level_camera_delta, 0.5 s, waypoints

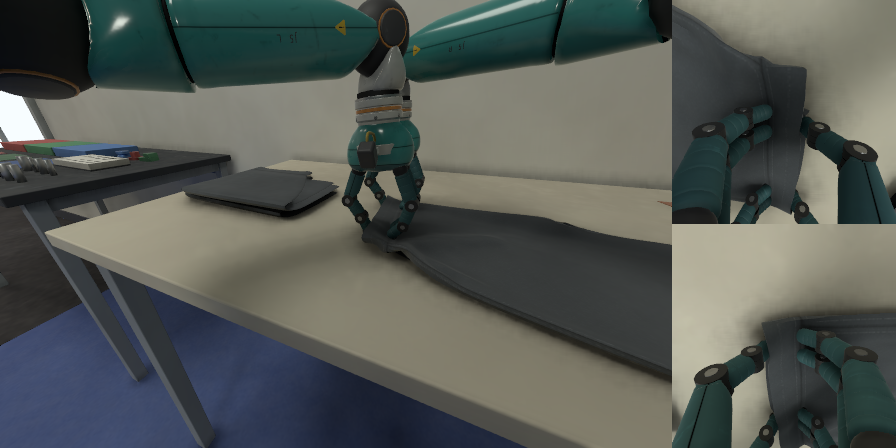R 116 155 429, 10 99 -5, 92 -11 -39, 22, tips 0 -18 146, 12 21 146, -12 21 146. L 70 155 316, 10 99 -4, -92 11 39, 24, tips 0 22 146, 12 -20 147, -12 -20 146. Base. Head 0 26. Camera 974, 0 44 90, 100 0 0

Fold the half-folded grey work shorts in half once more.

R507503497499500498484t500509499i500492500m500492500 L507504497499500498482t500491500i500510500m500509500
